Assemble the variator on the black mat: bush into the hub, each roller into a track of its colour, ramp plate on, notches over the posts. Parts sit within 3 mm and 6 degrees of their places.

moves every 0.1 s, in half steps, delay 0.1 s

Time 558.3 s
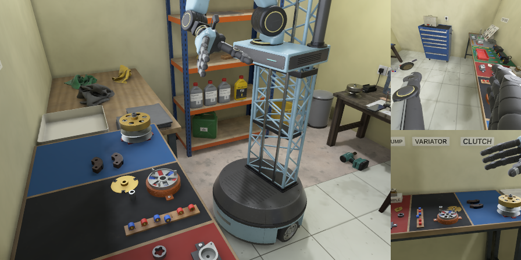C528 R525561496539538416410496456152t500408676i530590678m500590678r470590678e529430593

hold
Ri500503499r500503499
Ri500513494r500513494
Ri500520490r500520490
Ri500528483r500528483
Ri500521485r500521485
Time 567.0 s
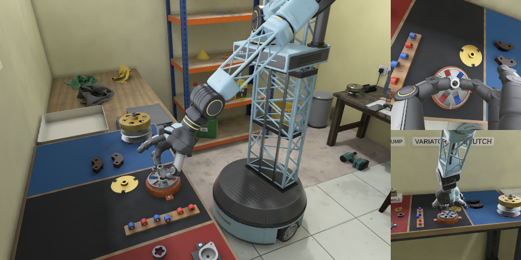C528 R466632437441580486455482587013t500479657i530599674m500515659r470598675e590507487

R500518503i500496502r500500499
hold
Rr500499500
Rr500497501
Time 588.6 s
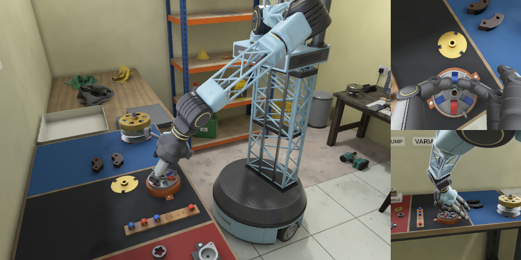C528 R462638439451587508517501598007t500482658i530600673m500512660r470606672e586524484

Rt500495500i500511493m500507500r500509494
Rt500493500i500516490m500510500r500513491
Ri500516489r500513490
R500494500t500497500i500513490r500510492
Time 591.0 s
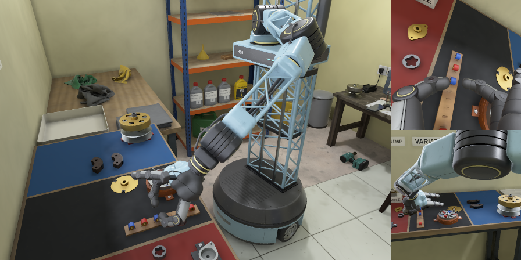C528 R468640397435575490452468582023t500475658i530624657m500522660r470624657e585542483

hold
hold
hold
R500506500498500499500t500502500m500497500
R502510501t500505500m500495500
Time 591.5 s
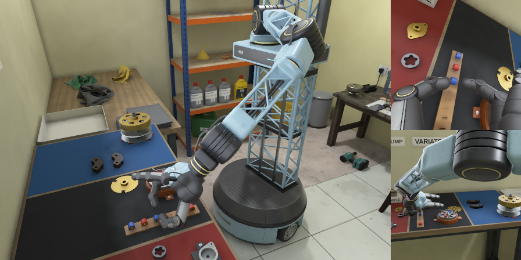C528 R468640397434575490452469582023t500475658i530624657m500522660r470624657e586543483

R502514501m500495500
R500512500t500504500m500495500
R500508500t500503500m500495500
R499504502t500503500m500495500
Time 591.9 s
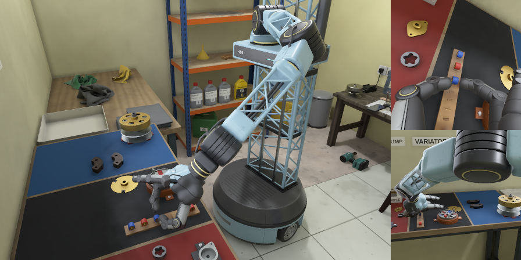C528 R468643397435575489452469582014t500480658i530624657m500517660r470624657e585544483

Rt500504500m500495500
Rt500504500m500494500
Rt500501499m500497498
Rt500502498i500495504m500494496r500495504
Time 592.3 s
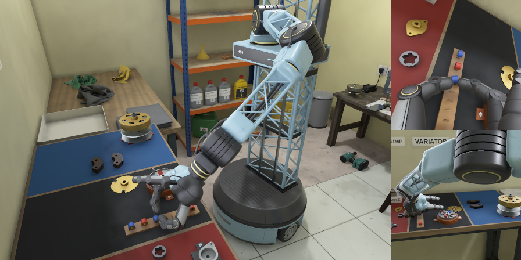C528 R468643397435575489451469582007t500483658i530624657m500513661r470624657e585544483

Ri500493506r500493506
Rt500504498i500493506m500494497r500492506
R500492500i500492506r500492506
R500480500i500492506r500492506
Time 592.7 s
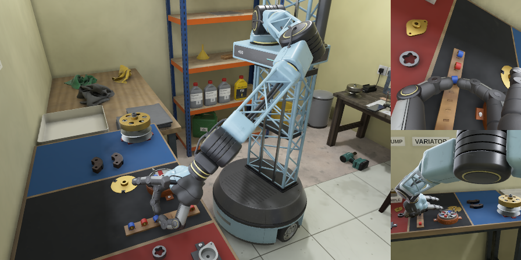C528 R468643397435575489451469582007t500482658i530619662m500512660r470618662e585544483

R499460502i500492506r500492505
R499444507500500497500i500492505r500492505
R498438522501496488500r500492505e502422504
R497446543503492480500e487400507
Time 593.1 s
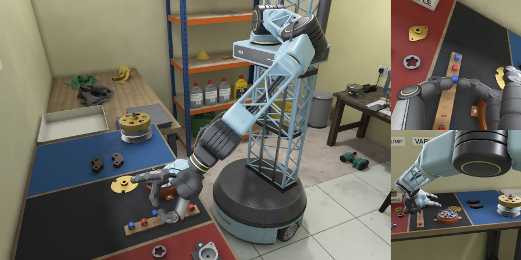C528 R468636398435575489451470582006t500482658i530609669m500512661r470608669e586538483

R496464560504490472500i500496502r500494504e461380515
R499484570505488468500i500495503
R499496573506488464500
R501500574506488464500
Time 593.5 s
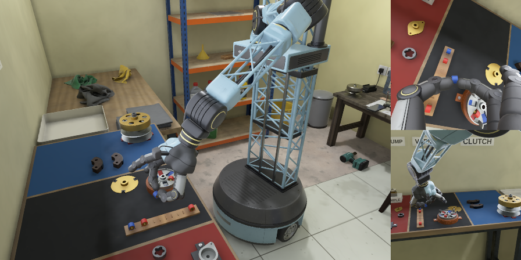C528 R468629409450586487441477578006t500482658i530603672m500512661r470601673e580515485

R500498571504486462500
R502498572504486462500
R502496572505488461500
R503500571507488462500
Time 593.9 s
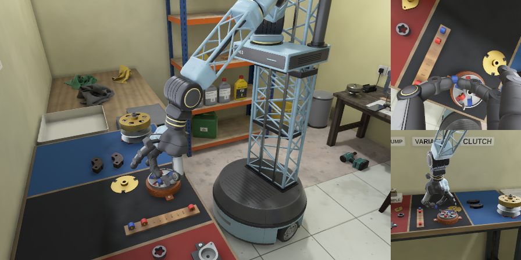C528 R469629424474596486430491571006t500482658i530601674m500512661r470600674e560497494

R504498566506486464500
R504502564504488465500
R501514551504492472500
R500530533504494482500
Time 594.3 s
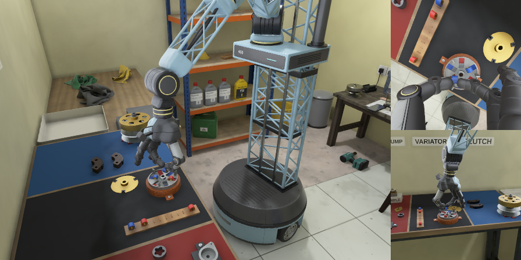C528 R471629438499599488424507564006t500482658i530601674m500512661r470600674e543489502

R502534514502496491500
R501530506
R499518504
hold
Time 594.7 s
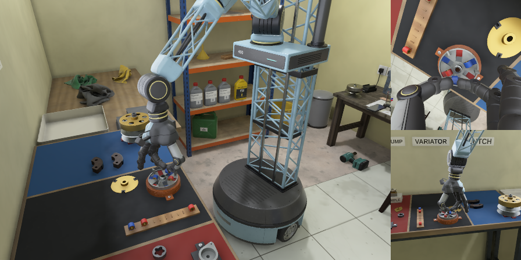C528 R471635442507599489422513562006t500482658i530601674m500512661r470600674e536492504

hold
hold
hold
hold
hold
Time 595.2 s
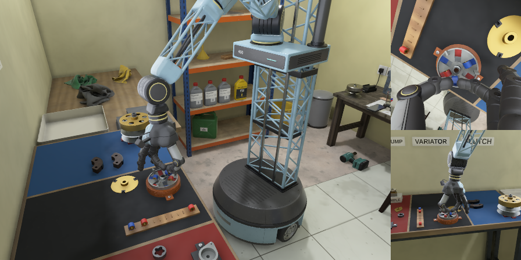C528 R471636442508599489423513562006t500482658i530601674m500512661r470600674e536493504

R498500499510498497500
R498500499521496493500
R498502499526496493500
R499504502525496494500
R500504503515498497500
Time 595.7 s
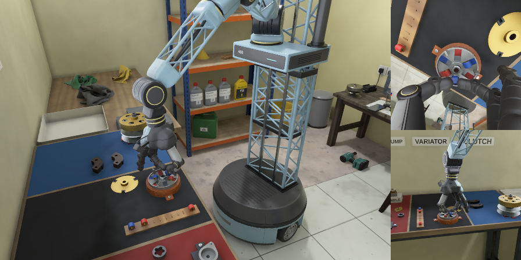C528 R471636442511599501422508562006t500482658i530601674m500512661r470600674e537500500

R500504500
R500506500
R499506502
R498506503502500501500
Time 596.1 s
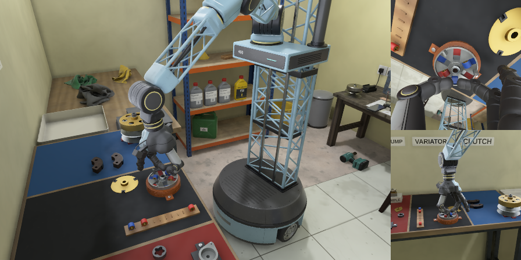C528 R471637443512599508422505562006t500482658i530601674m500512661r470600674e537505499

R498502503503500502500
R500500500507500508500
R502500497512500514500
R504502495513500515500
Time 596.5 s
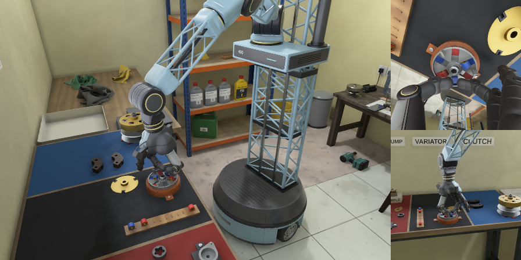C528 R470638443510599510421502562006t500482658i530601674m500512661r470600674e538506498

R504502495510498513500
hold
R500500500502500504500
hold
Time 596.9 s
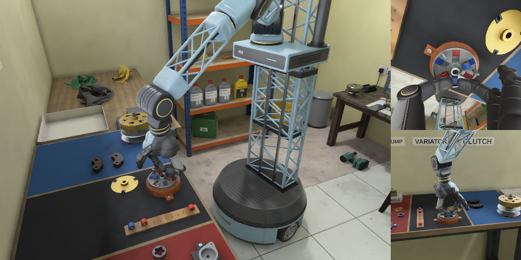C528 R471638442502599517421491561006t500482658i530601674m500512661r470600674e544508494

hold
hold
R500500503t500502499m500497499
Rt500500501m500499500
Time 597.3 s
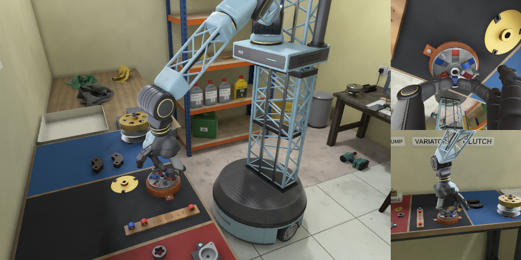C528 R471638442501598517422490561006t500482658i530601674m500512661r470600674e545509494

Rt500499500m500501500
hold
Rt500498500m500502500
Rt500498500m500502500
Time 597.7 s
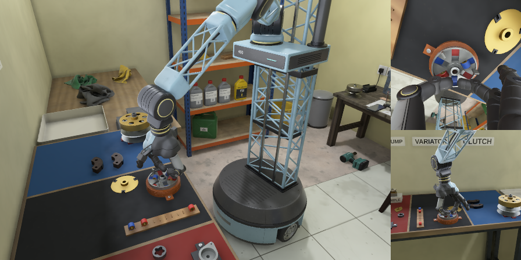C528 R471638443501598517422490561007t500482658i530601674m500512661r470600674e545508494

Rt500494500i500502499m500506500r500502499
Rt500490500i500512492m500509500r500513492
Rt500490500i500516490r500516490
R501482498t500491500i500516489m500505499r500516489
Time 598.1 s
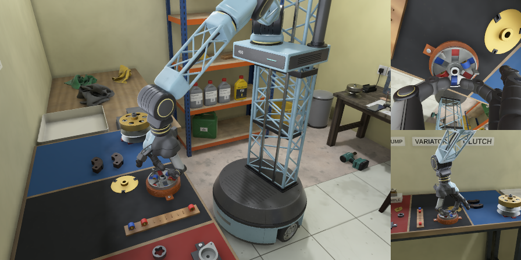C528 R471638443501598517422490561020t500476658i530607670m500520661r470607670e545508494

R504456495499502502500t500497500i500512491r500512490
R512452481493506509500t500501500i500508493r500509493
R523474464486512522500t500504500e567468489
R531496451482516526500t500504500i500503497
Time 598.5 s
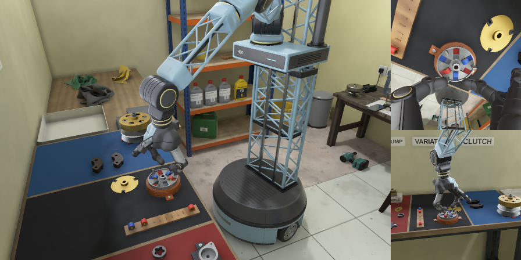C528 R472631440497599514424489564028t500472658i530622659m500523660r470623658e548503495

R535500446481518531500r500501499
R532498449481518531500
R535498452481518531500
R538500448479518530500
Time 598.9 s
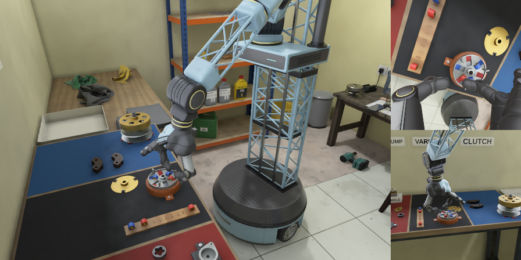C528 R478631429477597502436483575025t500475658i530624657m500523660r470624657e565500491

R538502448479518530500
R538502451481518531500
R539502450480518532500
R542502449481518531500
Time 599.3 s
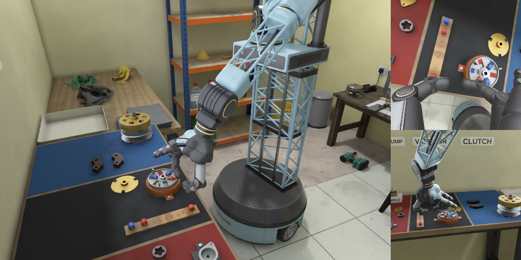C528 R485631418458590493450483585025t500475658i530624657m500523660r470625657e585505488

R541502451481516531500
R532518462484512523500
R521540476490508515500
R506548489495504509500
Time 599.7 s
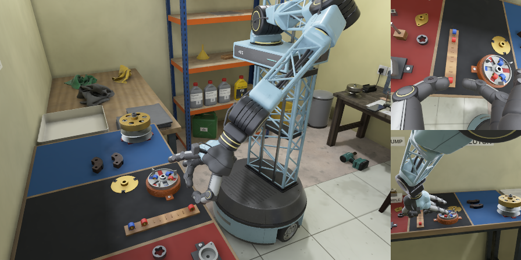C528 R493632409441580488462486592025t500475658i530624657m500523660r470625657e607520486

R502544497
R502526501
hold
R499502502
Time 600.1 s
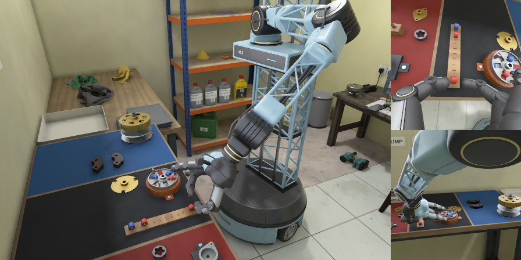C528 R493640408439578488464486592025t500475658i530624657m500523660r470625657e610530485

hold
hold
R496504499
R494512498t500503500m500496500
R496516499t500504500m500495500
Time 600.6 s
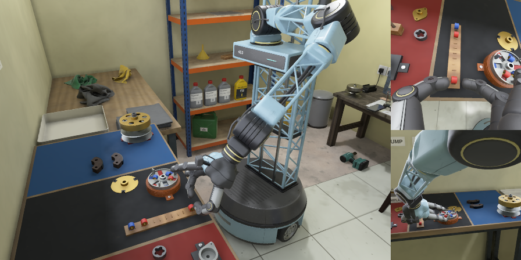C528 R493641408439578488464486592024t500475658i530624657m500523660r470625657e610530485

R498512499t500504500
R500506500t500504500m500495500
Rt500503500m500495500
Rt500503500m500495500
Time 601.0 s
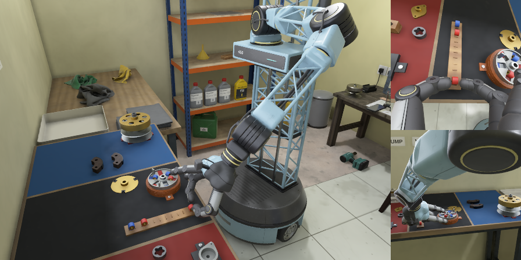C528 R493643407439578488463486592014t500479658i530624657m500517660r470625657e609532485

Rt500504500m500495500
Rt500504500m500495500
Rt500504500m500495500
Rt500500499m500499499
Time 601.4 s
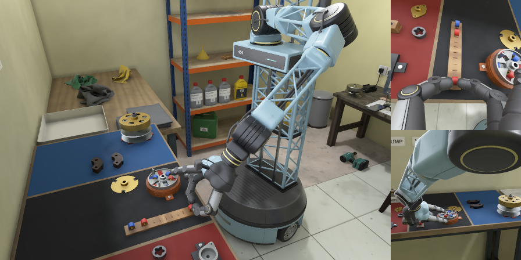C528 R493643407439578488463486592007t500482659i530624657m500512661r470625657e609532485

Rt500502498i500497503m500496497r500496503
R500494500i500493506m500495496r500493506
R500482500t500504498i500493506m500494497r500493506
R499460502i500492506r500492506
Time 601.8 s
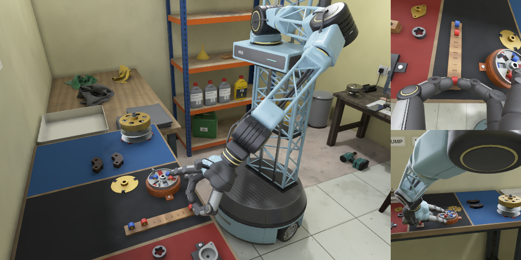C528 R493642407439578488463486592006t500482658i530620661m500512660r470620661e609532485

R495446503500498500500i500492506r500492506
R476438517500490500500i500492506r500492506
R457446535502482497500i500492505r500492505
R439464549504474495500i500492505r500492505
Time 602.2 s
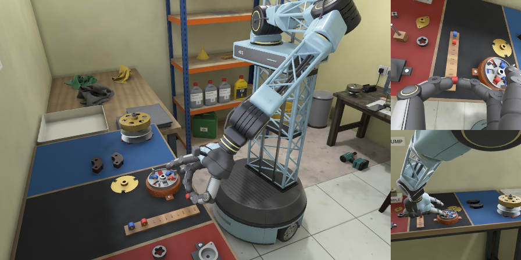C528 R490632409439578485459486590006t500482658i530611668m500512660r470611668e609523486

R434486555505470497500
R437498555504470498500i500494503r500494503
R446498549502474497500
R450498547502476497500i500496502r500496502
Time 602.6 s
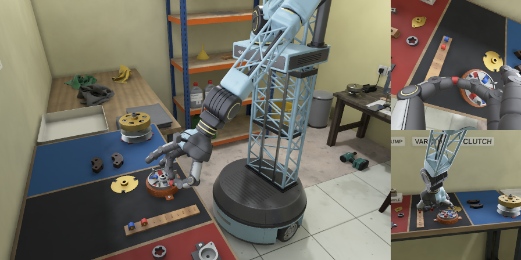C528 R477629420445580476441484579006t500482658i530603672m500512660r470602673e589501489

R453498544504476495500
R456498544504478495500
R458500541502480497500
R469514534502482497500
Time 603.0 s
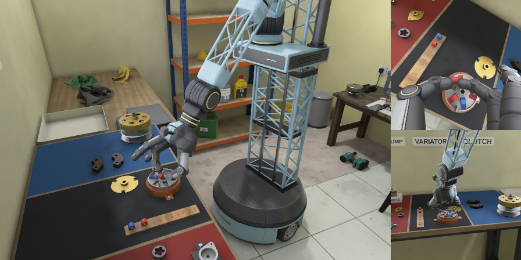C528 R467629429451582469429483568006t500482658i530600674m500512660r470600674e565487497

R478528521501488498500
R489532511501494498500
R496528505
R502516501
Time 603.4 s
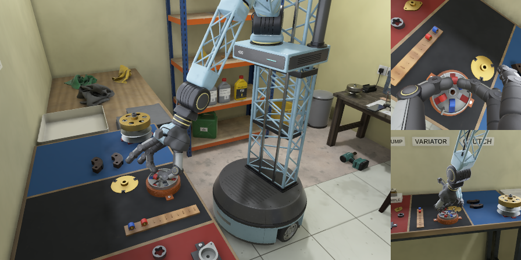C528 R463634433454582467424483562006t500482658i530600674m500512660r470600674e550485502

R499506502498500499500
hold
R499498502
hold
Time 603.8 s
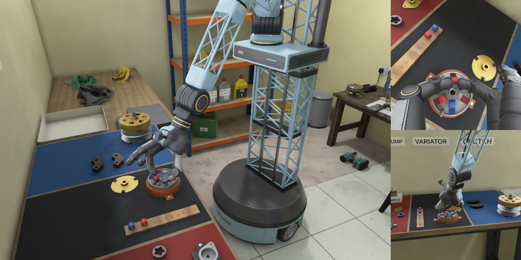C528 R463636433455582466424484562006t500482658i530600674m500512660r470600674e548486502

hold
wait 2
R500500500497502488500
R499502502496502476500
R495500503493504469500
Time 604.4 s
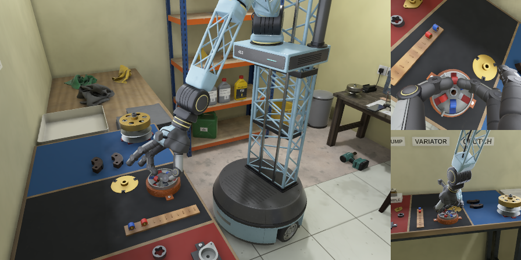C528 R464636433457584466423486563006t500482658i530600674m500512660r470600674e545486503

R499500504493502467500
R502500501494500475500
R497500500
R501504498498500496500
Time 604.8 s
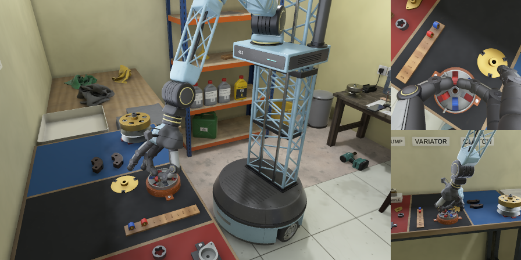C528 R464636434473589463424503565006t500482658i530600674m500512660r470600674e526483515

R503508500
R498506503
R495504506502500501500
R499502502505500507500
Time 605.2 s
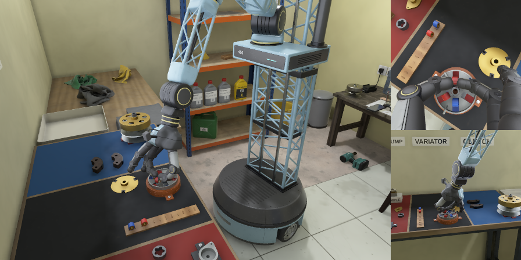C528 R464638434474589463424505565006t500482658i530600674m500512660r470600674e524484516

R504502498512500514500
R507502498513500515500
R507500498512500514500
R501500498507500511500
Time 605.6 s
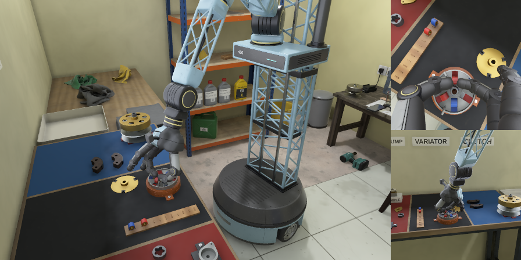C528 R464638434468589468424496564006t500482658i530600674m500512660r470600674e535485508

hold
hold
R499498502
hold
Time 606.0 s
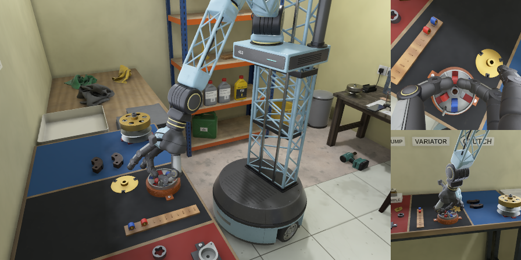C528 R464638434464589471424491564006t500482658i530600674m500512660r470600674e542487504

hold
R500496500
R500492500
R500490500
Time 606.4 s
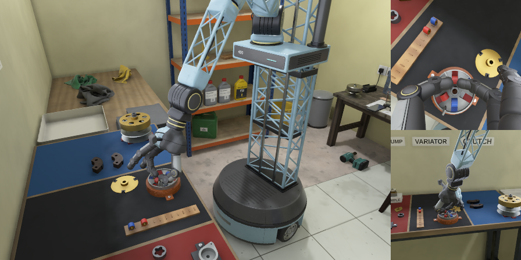C528 R464638434464589471424490564006t500482658i530600674m500512660r470600674e542487504

R500488500
hold
hold
hold
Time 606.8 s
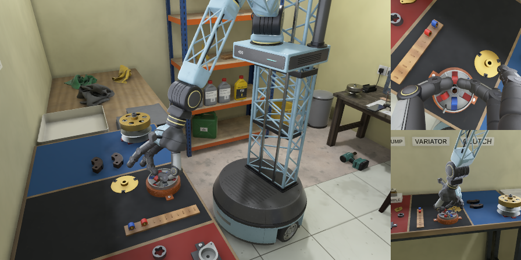C528 R464636434464589471424490564006t500482658i530600674m500512660r470600674e542485505

R499500502
hold
hold
hold
R500502503496496512500
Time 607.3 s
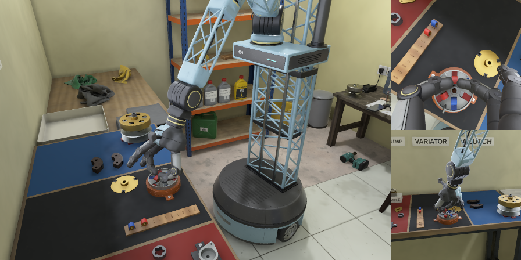C528 R464636434464589471424490564006t500482658i530600674m500512660r470600674e542485505

R499504504491492521500
R502506504492494517500
R502504501
R500506500
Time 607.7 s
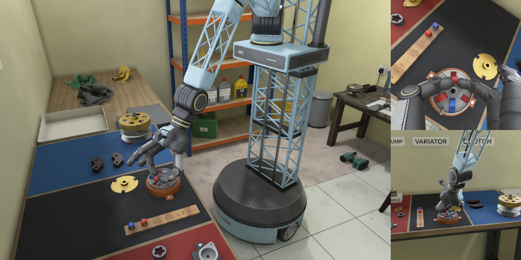C528 R464636434457583465423486562006t500482658i530600674m500512660r470600674e544485504

R500506500
R501504498
R504502498498500499500
R503502500493500492500
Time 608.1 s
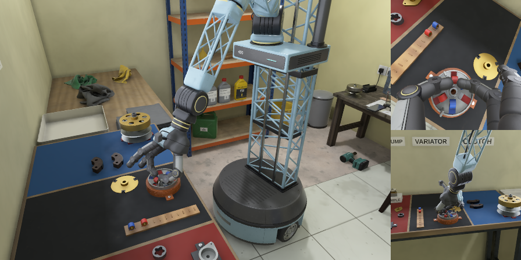C528 R464638434457583465423486562006t500482658i530600674m500512660r470600674e544486503

R497502500488500486500
R492502504487500485500
R495502503488500486500
R499500502
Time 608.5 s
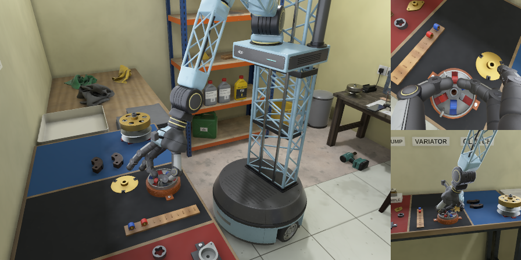C528 R464638434463584460422496563006t500482658i530600674m500512660r470600674e532484510

hold
R500500500498498499500
hold
hold
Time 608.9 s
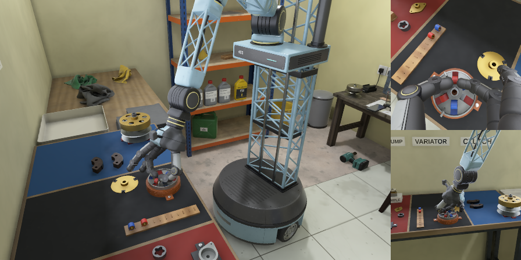C528 R464638434465584458422500563006t500482658i530600674m500512660r470600674e526484514

hold
hold
hold
Rt500502499
R502498501t500501500m500498499
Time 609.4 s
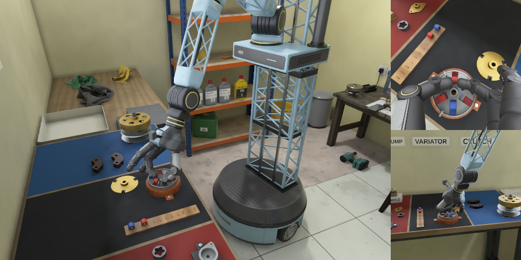C528 R463638434466584457422500563006t500482658i530600674m500512660r470600674e525484515

Rt500499500m500501500
hold
Rt500499500m500502500
Rt500496500i500511494m500506500r500511494
